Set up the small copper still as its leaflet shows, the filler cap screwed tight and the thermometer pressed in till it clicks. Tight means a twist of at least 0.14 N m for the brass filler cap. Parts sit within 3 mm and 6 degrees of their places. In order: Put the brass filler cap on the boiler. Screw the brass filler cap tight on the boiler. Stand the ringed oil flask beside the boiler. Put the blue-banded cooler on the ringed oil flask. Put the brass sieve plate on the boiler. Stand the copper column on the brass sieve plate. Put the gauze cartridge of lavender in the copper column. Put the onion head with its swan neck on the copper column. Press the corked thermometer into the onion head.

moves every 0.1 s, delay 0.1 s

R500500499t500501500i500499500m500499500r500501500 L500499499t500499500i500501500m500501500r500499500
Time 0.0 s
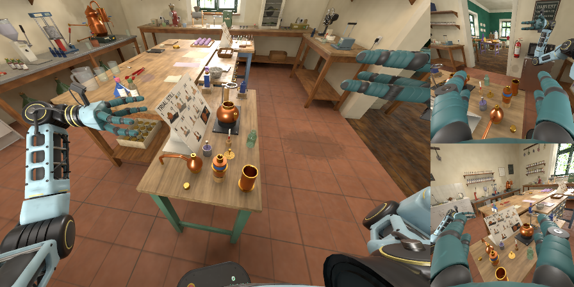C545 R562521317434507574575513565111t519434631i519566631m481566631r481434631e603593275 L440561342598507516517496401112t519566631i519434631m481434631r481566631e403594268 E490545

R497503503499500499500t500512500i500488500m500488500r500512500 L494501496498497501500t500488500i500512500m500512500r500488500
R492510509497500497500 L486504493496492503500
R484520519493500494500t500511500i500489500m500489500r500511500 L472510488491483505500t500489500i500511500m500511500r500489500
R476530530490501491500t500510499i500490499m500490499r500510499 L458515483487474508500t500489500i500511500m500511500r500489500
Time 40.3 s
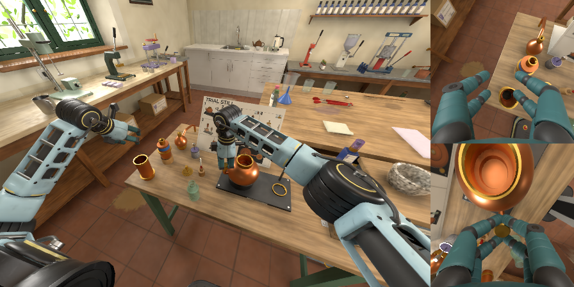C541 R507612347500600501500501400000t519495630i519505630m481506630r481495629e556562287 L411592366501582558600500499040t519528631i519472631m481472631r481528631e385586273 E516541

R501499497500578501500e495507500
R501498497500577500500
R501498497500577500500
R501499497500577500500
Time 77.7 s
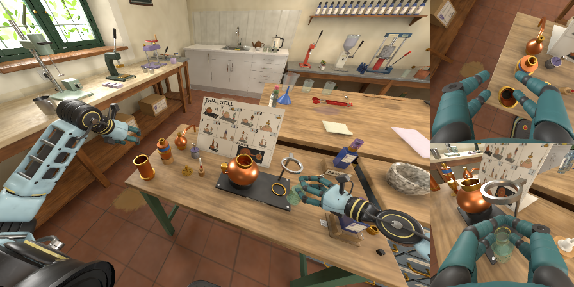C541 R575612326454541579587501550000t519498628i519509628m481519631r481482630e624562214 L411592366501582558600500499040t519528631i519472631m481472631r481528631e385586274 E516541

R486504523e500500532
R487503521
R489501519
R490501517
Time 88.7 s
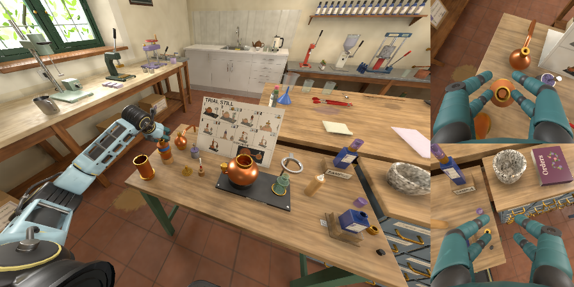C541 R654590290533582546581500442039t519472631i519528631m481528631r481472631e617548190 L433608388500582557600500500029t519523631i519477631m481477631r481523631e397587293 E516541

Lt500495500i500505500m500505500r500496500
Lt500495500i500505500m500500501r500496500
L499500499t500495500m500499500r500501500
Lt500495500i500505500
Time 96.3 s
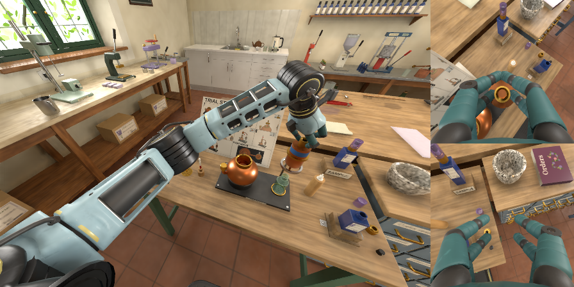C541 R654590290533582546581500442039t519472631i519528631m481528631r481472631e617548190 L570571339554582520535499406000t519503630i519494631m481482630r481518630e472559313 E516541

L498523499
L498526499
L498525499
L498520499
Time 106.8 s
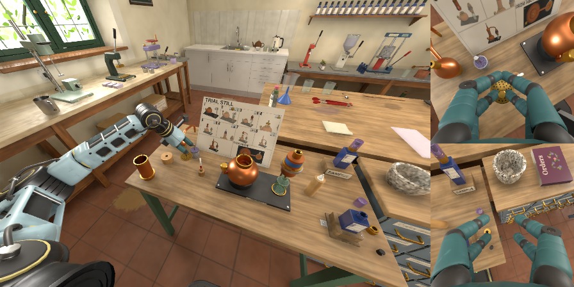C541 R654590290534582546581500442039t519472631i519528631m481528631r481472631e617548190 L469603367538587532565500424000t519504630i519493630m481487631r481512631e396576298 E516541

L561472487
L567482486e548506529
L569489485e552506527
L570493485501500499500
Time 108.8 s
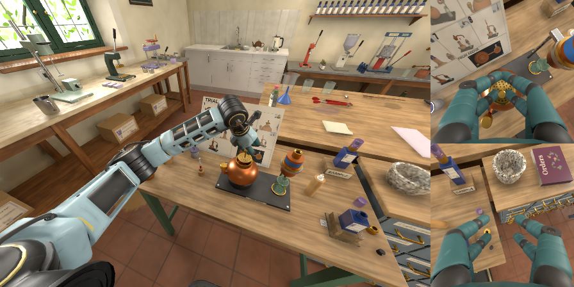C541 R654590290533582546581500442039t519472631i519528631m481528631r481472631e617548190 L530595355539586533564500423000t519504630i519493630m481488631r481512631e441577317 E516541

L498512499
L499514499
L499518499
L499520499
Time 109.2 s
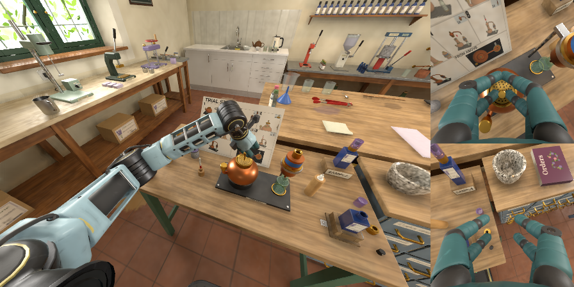C541 R654590290533582546581500442039t519472631i519528631m481528631r481472631e617548190 L530599355539586532564500423000t519504630i519493630m481488631r481512631e441579316 E516541

L498518499
L498514499
hold
L499504499
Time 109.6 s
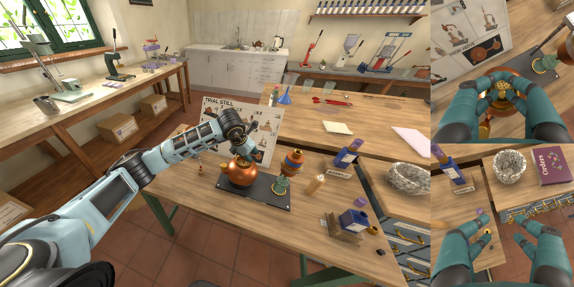C541 R654590290533582546581500442039t519472631i519528631m481528631r481472631e617548190 L530604355539586532564500423000t519504630i519493630m481487631r481512631e440582315 E516541

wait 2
Li500514493
Lt500497497i500508495m500510495r500490495
Lt500507500i500496499m500501499r500499499
Lt500514501i500488501m500494501r500506501
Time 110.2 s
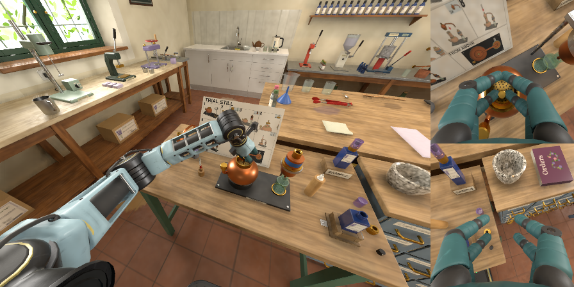C541 R654590290533582546581500442039t519472631i519528631m481528631r481472631e617548190 L530605355539586532564500423000t519505630i519493630m481487630r481512631e439582315 E516541

Lm500494501r500507501
Lt500509501m500494501r500507501
Lr500504500
Lm500499500
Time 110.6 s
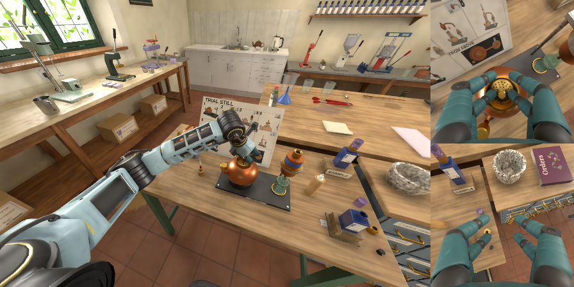C541 R654590290533582546581500442039t519472631i519528631m481528631r481472631e617548190 L530605355539586532564500423019t519518631i519483631m481481631r481519631e439582315 E516541

hold
Li500499500
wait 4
L498499499
hold
hold
hold
L497489498
L493479497500499500500t500506500i500494500m500495500r500505500
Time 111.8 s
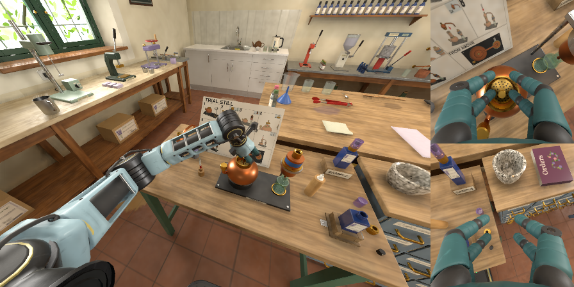C541 R654590290533582546581500442039t519472631i519528631m481528631r481472631e617548190 L530604355539586532564500423022t519519631i519481631m481481631r481520631e439582315 E516541

L481473497500495500500t500518500i500482500m500483500r500517500
L467473498500490500500t500523500i500477500m500477500r500523500
L449481500500483500500
L436490501500478500500e459503492
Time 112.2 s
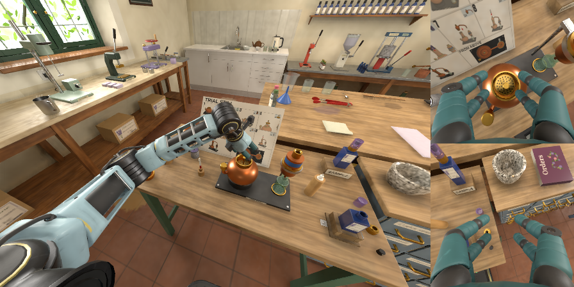C541 R654590290533582546581500442039t519472631i519528631m481528631r481472631e617548190 L524597354538586535568500427056t519537632i519465632m481465632r481535631e436580315 E516541

L428497502500475500500
L424500502499473501500
L423501503499473501500
L423501503499472501500i500499500
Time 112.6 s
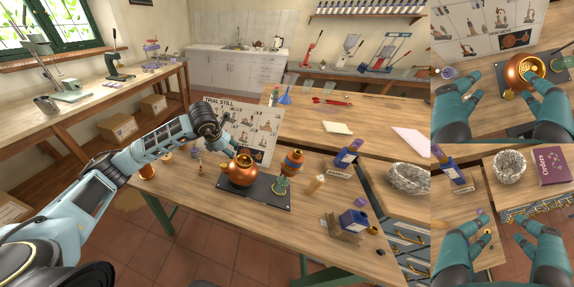C541 R654590290533582546581500442039t519472631i519528631m481528631r481472631e617548190 L503596355528586543585499447068t519543631i519458631m481458631r481543631e423581312 E516541

L423501503500473501500
L422502503499472501500
L422502503499472501500
L422501503499472501500
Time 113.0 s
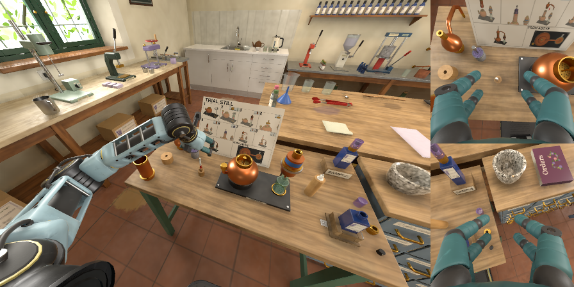C541 R654590290533582546581500442039t519472631i519528631m481528631r481472631e617548190 L480596357515586549596499473069t519543631i519457631m481458631r481543631e407580306 E516541

L422501503500472501500e460486470
L423501503500473501500
L423501503500473501500
L423501503500473501500
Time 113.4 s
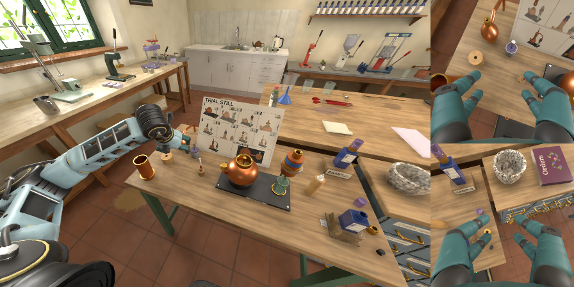C541 R654590290533582546581500442039t519472631i519528631m481528631r481472631e617548190 L456597358500586551600499501069t519543631i519457631m481458631r481543631e394575297 E516541

L423501503499472501500
L423501503499472501500
L424502503499473501500
L428505504500475501500
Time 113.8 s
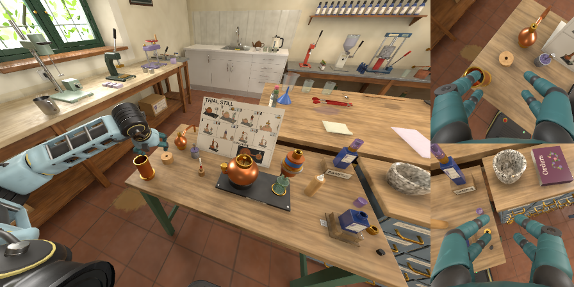C541 R654590290533582546581500442039t519472631i519528631m481528631r481472631e617548190 L433598359485587548595499530069t519543631i519457631m481458631r481543631e384567286 E516541

L443513506500480501500
L460520506500487500500
L478519505
hold
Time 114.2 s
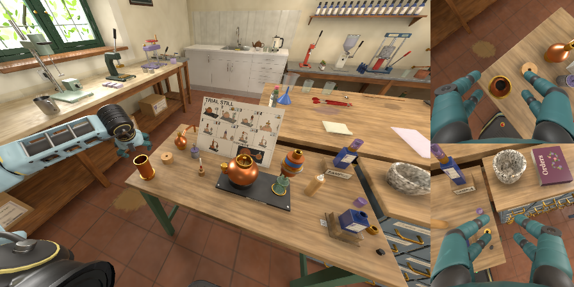C541 R654590290533582546581500442039t519472631i519528631m481528631r481472631e618548190 L415602361476587544587500549069t519543631i519457631m481458631r481543631e379558279 E516541

hold
hold
hold
hold
hold
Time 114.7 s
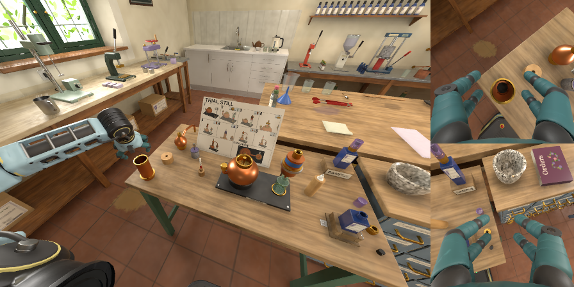C541 R654590290533582546581500442039t519472631i519528631m481528631r481472631e618548190 L414604362475587543587500550069t519543631i519457631m481458631r481543631e379557278 E516541

hold
L501500499
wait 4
L499505500
L499512500
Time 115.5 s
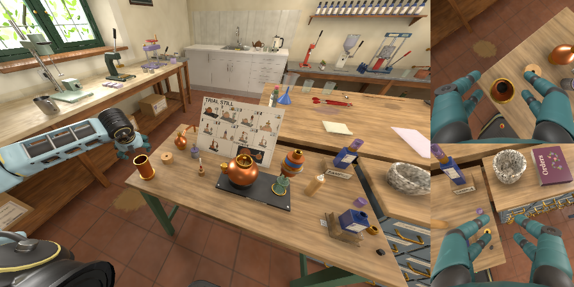C541 R654590290533582546581500442039t519472631i519528631m481528631r481472631e618548190 L414604362475587543587500550069t519543631i519457631m481458631r481543631e379558279 E516541

L499519500500499501500
L499523499t500495500i500504500m500504500r500495500
L500524499
L500521499i500504500m500504500r500495500
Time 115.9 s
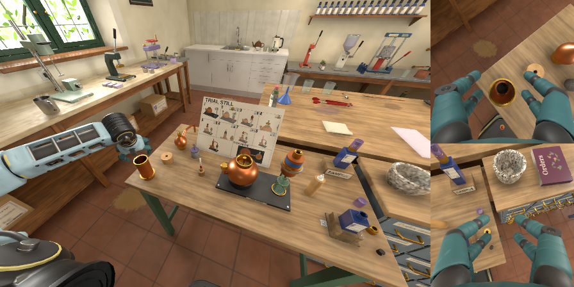C541 R654590290533582546581500442039t519472631i519528631m481528631r481472631e618548190 L414609362475587543586500550068t519542631i519458631m481458631r481542631e379559279 E516541

L500515499t500495500i500504500m500505500r500495500
Lt500495500i500505500m500505500r500495500
Lt500495500m500505500r500495500
Lt500495500i500505500m500505500r500495500
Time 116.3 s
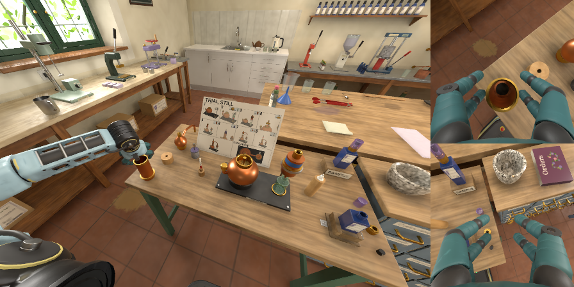C541 R654590290533582546581500442039t519472631i519528631m481528631r481472631e618548190 L414614362474586543586501551057t519536631i519462631m481463631r481537631e380561279 E516541

Lt500495500i500505500m500500499r500501500
Lt500495500i500505500r500501500
Lt500495500i500505500
Lt500494500i500506500
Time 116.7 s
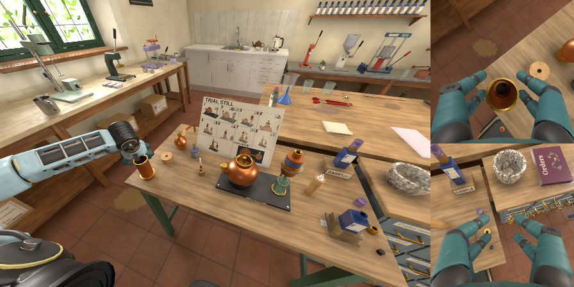C541 R654590290533582546581500442039t519472631i519528631m481528631r481472631e618548190 L414615362474586543586501551046t519530631i519468631m481464631r481537631e380561279 E516541

Lt500494500i500506500
Lt500494500i500506500m500500501
Lt500494500i500506500
Lt500494500i500506500
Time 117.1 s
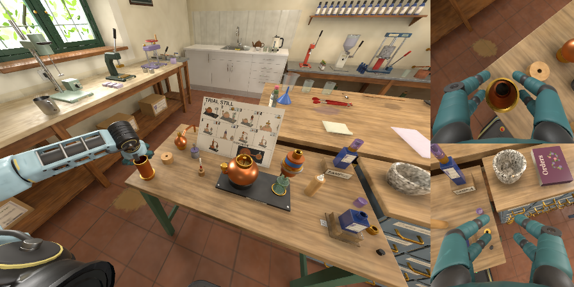C541 R654590290533582546581500442039t519472631i519528631m481528631r481472631e618548190 L414615362474586543586501551033t519523631i519474632m481463631r481537631e380561279 E516541

Lt500494500i500506500
Lt500494500i500506500
Lt500494500i500506500
Lt500494500i500506500
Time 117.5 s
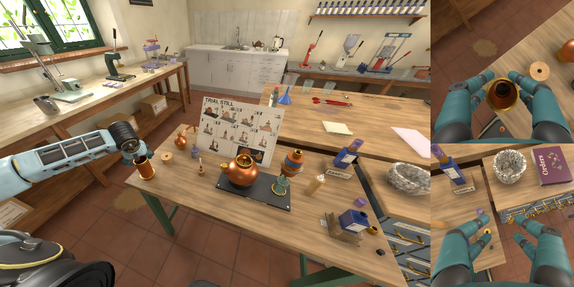C541 R654590290533582546581500442039t519472631i519528631m481528631r481472631e618548190 L414615362474586543586501551019t519516631i519480631m481463631r481537631e380561279 E516541

Lt500494500i500506500
Lt500494500i500506500
Lt500494500i500506500
Lt500495500i500506500
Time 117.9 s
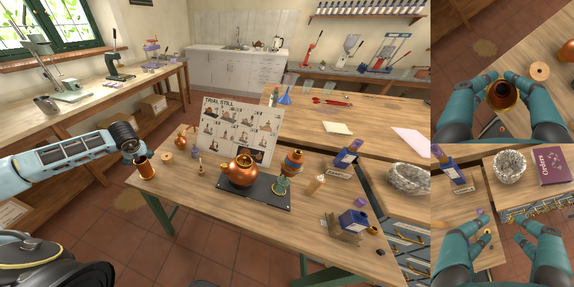C541 R654590290533582546581500442039t519472631i519528631m481528631r481472631e618548190 L414615362474586543586501551006t519509631i519487632m481463631r481537631e380561279 E516541

Li500506500
hold
Lt500493496i500511495m500512498r500488498
Lt500484491i500523487m500526494r500474494
Lt500477485i500533476m500538487r500461487
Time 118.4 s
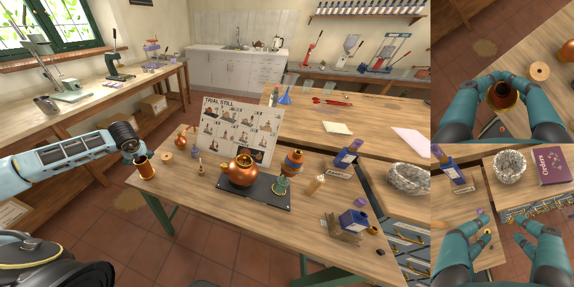C541 R654590290533582546581500442039t519472631i519528631m481528631r481472631e618548190 L414615362474586543586501551000t519504631i519493631m481466631r481535631e380561279 E516541

Lt500476484i500534474m500540485r500460485
hold
Lt500477485
hold
L499498499
L499495499
L499489499
L500482499
L500476499
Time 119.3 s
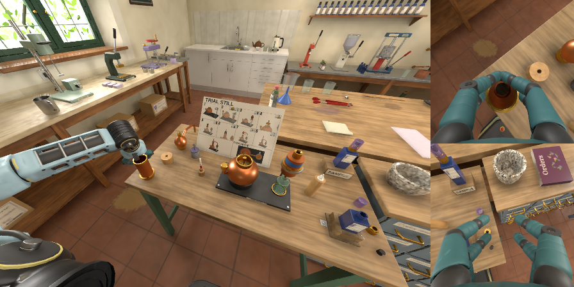C541 R654590290533582546581500442039t519472631i519528631m481528631r481472631e618548190 L414613362474586543586501551000t519503630i519493631m481466631r481534631e380560279 E516541

L500473499
L500475498
L500481499
hold
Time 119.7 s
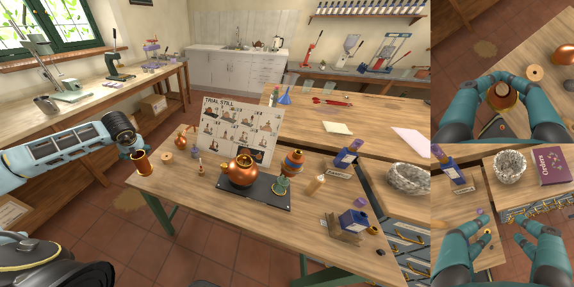C541 R654590290533582546581500442039t519472631i519528631m481528631r481472631e618548190 L414606362474586543586501551000t519503630i519493631m481466631r481534631e379559279 E516541

L500495499
hold
hold
hold
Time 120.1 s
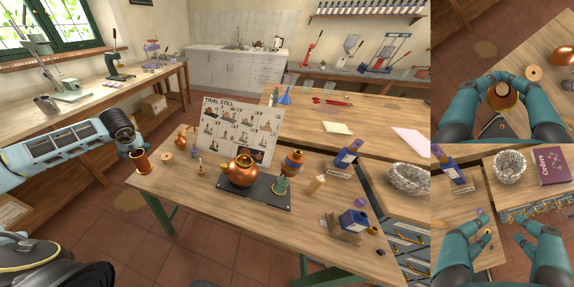C541 R654590290533582546581500442039t519472631i519528631m481528631r481472631e618548190 L414604362474586543586501551000t519503630i519493631m481466631r481534631e379559279 E516541

hold
hold
hold
hold
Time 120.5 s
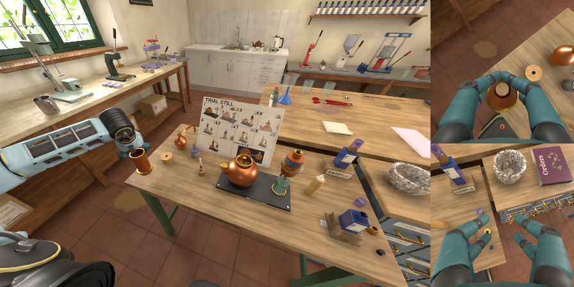C541 R654590290533582546581500442039t519472631i519528631m481528631r481472631e618548190 L414604362474586543586501551000t519503630i519493631m481466631r481534631e379559279 E516541

hold
hold
hold
hold
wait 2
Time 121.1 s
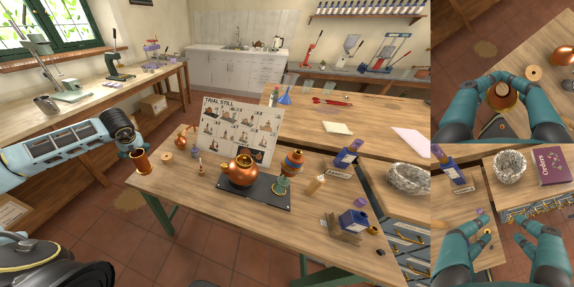C541 R654590290533582546581500442039t519472631i519528631m481528631r481472631e618548190 L414604362474586543586501551000t519503630i519493631m481466631r481534631e379559279 E516541

hold
hold
hold
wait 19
L505492498500502500500
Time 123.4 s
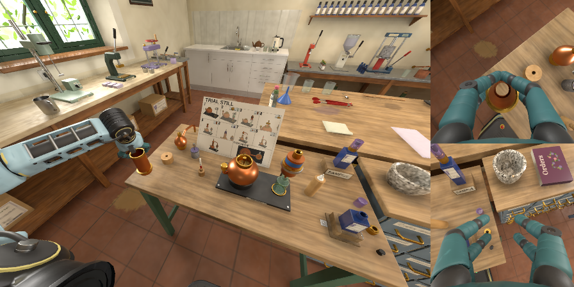C541 R654590290533582546581500442039t519472631i519528631m481528631r481472631e618548190 L414604362474586543586501551000t519503630i519493631m481466631r481534631e379559279 E516541

L511484498500504500500
L520472497500507499500
L528463497501510499500
L535453496501512500500
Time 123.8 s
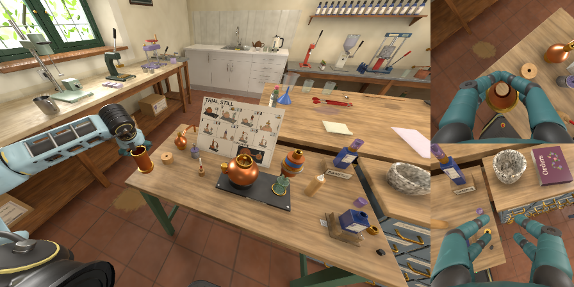C541 R654590290533582546581500442039t519472631i519528631m481528631r481472631e618548190 L418599362476586544588500547000t519503630i519493631m481466631r481534631e380559280 E516541

L540447496500514500500
L544445496500515500500
L547446496500517500500e528512539
L551450495500519500500e528499538
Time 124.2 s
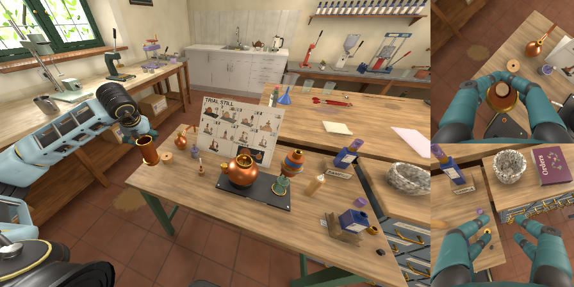C541 R654590290534582546581500442039t519472631i519528631m481528631r481472631e618548190 L430584361483586547594500533000t519503630i519493631m481466631r481534631e384565287 E516541

L556455495500520500500e527487536
L561462494500522500500e528480534
L564470494500523500500e527475530
Re501502501 L567479494500524500500e527477528
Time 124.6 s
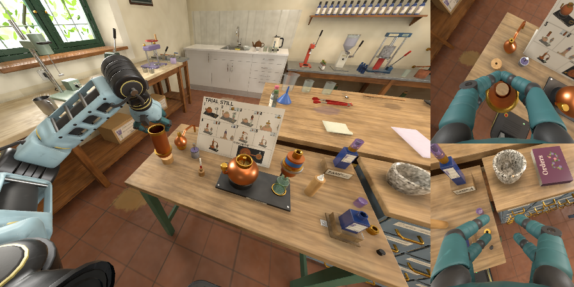C541 R654590290534582546581500442039t519472631i519528631m481528631r481472631e617548190 L448571360493586550599500513000t519503630i519493631m481466631r481534631e393563299 E516541

L569486494500525499500e528478525
L570493494500525499500e531484524
L571496494500525499500e535491524
L571498494500526499500
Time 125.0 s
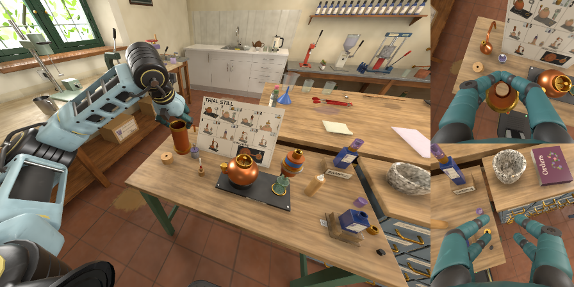C541 R654590290533582546581500442039t519472631i519528631m481528631r481472631e617549190 L469566358506586550599501487000t519503630i519493631m481466631r481534631e402557307 E516541

L571499494500526499500
L571500495500526499500
L572500494500526499500
L572500494500526499500
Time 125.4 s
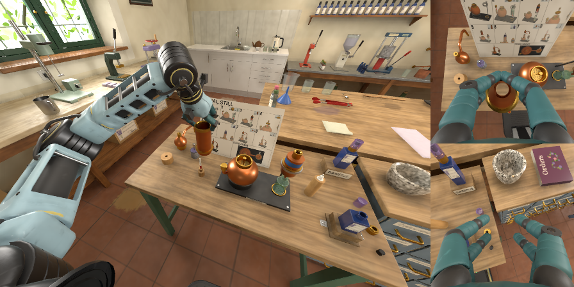C541 R654590290533582546581500442039t519472631i519528631m481528631r481472631e617549190 L491566357519587546592501461000t519503630i519493631m481466631r481534631e414556314 E516541

L572500494500526499500
L571499495501525498500
L570501495501525498500
L562507496501522498500
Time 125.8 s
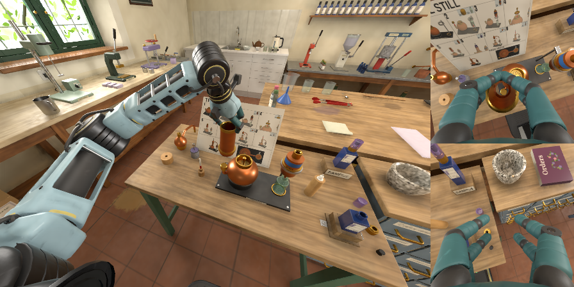C541 R654590290533582546581500442039t519472631i519528631m481528631r481472631e617549190 L514566355530587539578501437000t519503630i519493631m481466631r481534631e429554319 E516541

L550514496500518499500
L532521497500512499500
L516524498
L505520499
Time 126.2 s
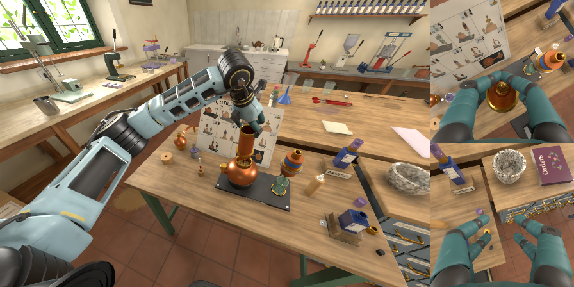C541 R654590290533582546581500442039t519472631i519528631m481528631r481472631e617549190 L529571354537587533565501424000t519503630i519493631m481466631r481534631e441556320 E516541

hold
hold
hold
hold
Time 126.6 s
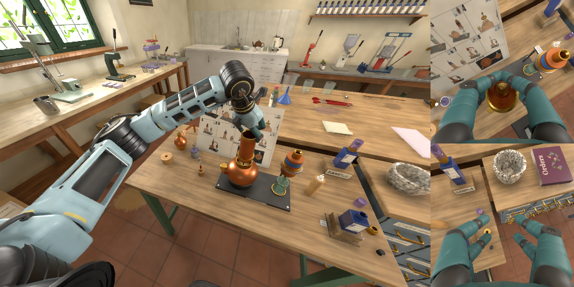C541 R654590290533582546581500442039t519472631i519528631m481528631r481472631e617549190 L530575354538586533564501423000t519503630i519493631m481466631r481534631e441557320 E516541

hold
hold
hold
hold
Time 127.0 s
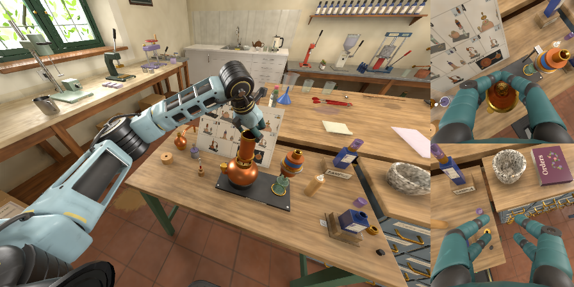C541 R654590290533582546581500442039t519472631i519528631m481528631r481472631e617549190 L530575354538586533564501423000t519503630i519493631m481466631r481534631e440558320 E516541

hold
hold
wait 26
L498504500
L498509501
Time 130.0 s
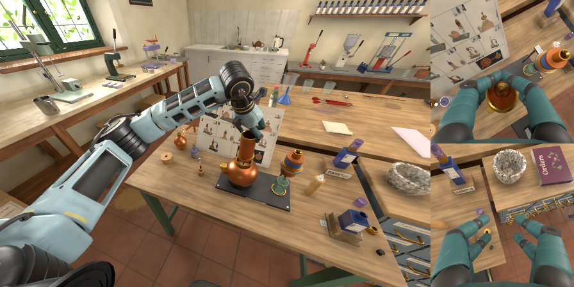C541 R654590290533582546581500442039t519472631i519528631m481528631r481472631e617549190 L530575354538586533564501423000t519503630i519493631m481466631r481534631e440558320 E516541

L498512502
L498513501
L498512500
L498512499
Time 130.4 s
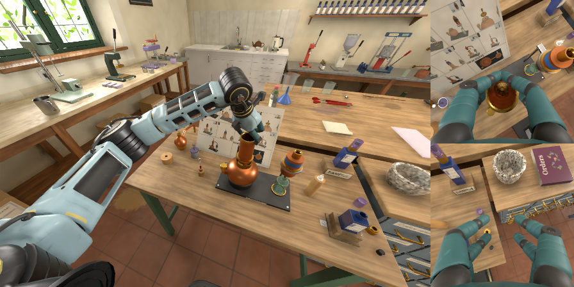C541 R654590290533582546581500442039t519472631i519528631m481528631r481472631e617549190 L530579355538586533564501423000t519503630i519493631m481466631r481534631e440559320 E516541

L498511498
L499510499
L499506499
L499503499
